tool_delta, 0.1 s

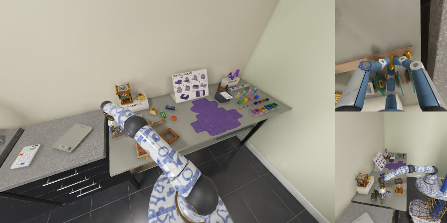R -371 710 509, -2 100 2, -91 -2 41, 7, tips 0 -11 146, 11 6 146, -10 5 146. Base. Camera 759, 0 70 71, 100 0 0

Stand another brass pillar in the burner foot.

R500500500500500500493t500511494i485491491m515492491
